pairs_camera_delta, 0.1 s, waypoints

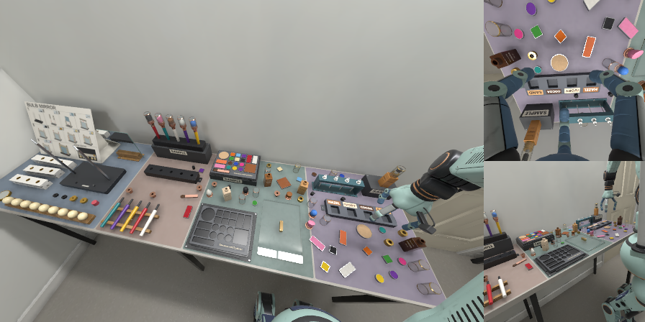R 501 186 561, -1 66 75, -72 -53 46, 93, tips 0 -60 146, 45 26 147, -45 26 147. Base. Camera 713, 0 -66 -75

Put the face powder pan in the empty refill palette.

position x=+7 y=+16 z=+16 rotation rx=+0.0 ry=+6.3 rz=+6.4 grip=-19 thumb thumb_x=+0 thumb_y=+11 thumb_z=+0 index index_x=-7 index_y=-5 index_z=+0 middle middle_x=+7 middle_y=-5 middle_z=+0 | base forward=+1 left=+0 turn_left=+0.0
